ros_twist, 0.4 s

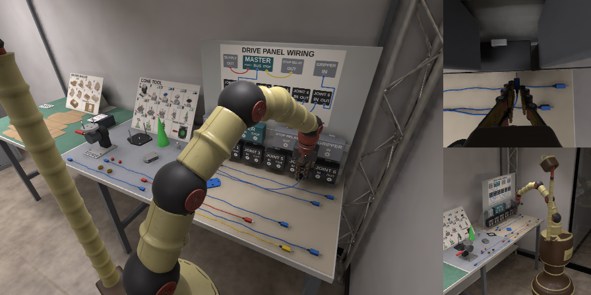R 750 -43 80, 19 5 -98, 25 -97 0, 13. Base. Camera -60 -323 736, 62 58 -54, 67 -74 -3

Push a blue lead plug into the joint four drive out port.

twist: {linear: {x: 0.044, y: 0.011, z: 0.006}, angular: {x: 0.00, y: -0.05, z: 0.00}}
gripper: {position: 0.000}
cmd_vel: {linear: {x: 0.000, y: 0.000}, angular: {z: 0.000}}
